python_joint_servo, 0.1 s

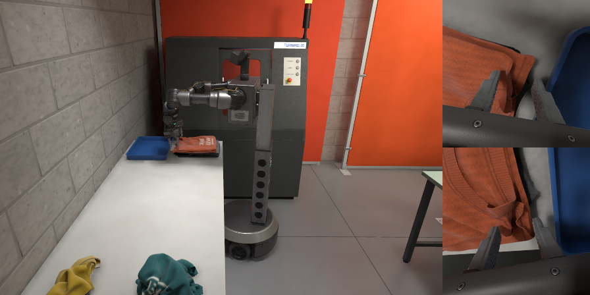R joints 89 -9 -126 49 -68 30 -133, 580 -57 90, -17 -4 -98, 96 22 -18, 46. L joints 94 13 -124 81 -59 19 83, 533 148 90, -17 -4 -98, 96 22 -18, 46. Torso joints 798. Base. Camera -252 2069 934, 20 -90 -39, -97 -22 1
right.servo_j([1.558, -0.153, -2.201, 0.852, -1.191, 0.521, -2.314])
right.gripper.move(0.046)
left.servo_j([1.639, 0.219, -2.169, 1.420, -1.025, 0.325, 1.443])
left.gripper.move(0.046)
torso.move(0.798)
base.move(0.000, 0.000, 0.000)

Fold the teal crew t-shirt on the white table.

right.servo_j([1.598, -0.100, -2.134, 0.968, -1.181, 0.428, -2.253])
left.servo_j([1.677, 0.239, -2.151, 1.491, -1.035, 0.260, 1.487])
